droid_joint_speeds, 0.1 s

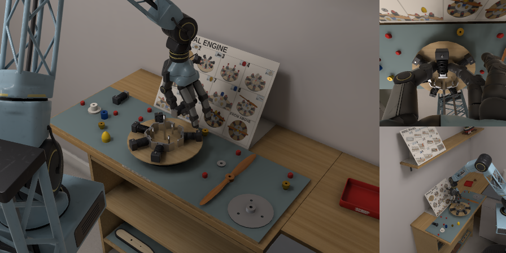R joints -15 30 -38 114 26 45 75, 626 -156 1037, 0 0 -100, -40 -92 0, 21, tips 0 -23 175, 30 95 176, 0 21 178, -30 95 176. Torso joints 560. Base. Camera -526 -553 1844, 77 24 -59, 31 -95 1

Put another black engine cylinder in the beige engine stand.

[0.07, 0.08, 0.06, 0.03, 0.10, -0.11, -0.05, 0.96, 0.000, 0.000, 0.000, 0.000, 0.000, 0.000, 0.000, 0.000, 0.000, 0.000, 0.000, 0.000, 0.000, 0.000, 0.000, 0.00]
